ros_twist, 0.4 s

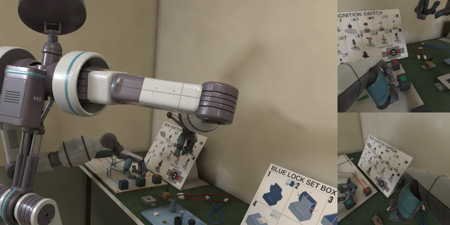R 488 -394 1003, -4 32 -95, 99 -13 -9, 16, tips 24 33 134, 26 84 135, 9 55 92. L 502 -162 831, -24 -37 -90, -83 56 -1, 1, tips 24 -43 133, 27 -72 136, 9 -56 78. Base. Camera -975 -980 1481, 90 41 -17, 42 -91 6

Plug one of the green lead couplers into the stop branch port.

right_twist: {linear: {x: 0.000, y: 0.000, z: 0.000}, angular: {x: 0.00, y: 0.00, z: 0.00}}
right_gripper: {position: 0.016}
right_thumb: {thumb_x: 0.000, thumb_y: 0.000, thumb_z: 0.000}
right_index: {index_x: 0.000, index_y: 0.000, index_z: 0.000}
right_middle: {middle_x: 0.000, middle_y: 0.000, middle_z: 0.000}
left_twist: {linear: {x: -0.009, y: -0.012, z: -0.001}, angular: {x: 0.00, y: 0.00, z: 0.06}}
left_gripper: {position: 0.000}
left_thumb: {thumb_x: 0.000, thumb_y: 0.000, thumb_z: 0.000}
left_index: {index_x: 0.000, index_y: 0.000, index_z: 0.000}
left_middle: {middle_x: 0.000, middle_y: 0.000, middle_z: 0.000}
cmd_vel: {linear: {x: 0.000, y: 0.000}, angular: {z: 0.000}}
